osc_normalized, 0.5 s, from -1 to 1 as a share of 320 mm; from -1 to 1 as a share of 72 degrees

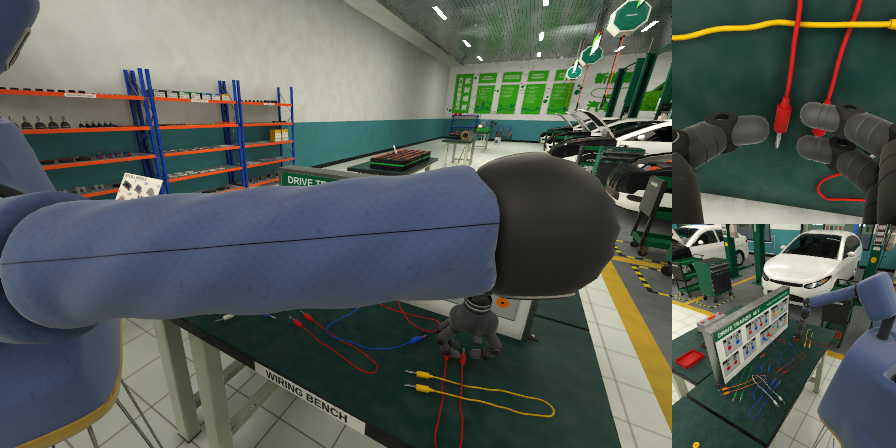R 915 -347 35, 14 11 -98, -60 80 0, 24, tips 0 -24 159, 15 22 160, -15 22 160. Base. Camera 257 -688 642, 53 78 -34, 83 -56 1

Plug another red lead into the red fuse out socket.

[0.020, -0.016, -0.069, 0.000, 0.001, 0.008, 0.72, 0.000, 0.006, 0.000, 0.000, -0.006, 0.000, 0.000, -0.006, 0.000, 0.000, 0.000, 0.000]
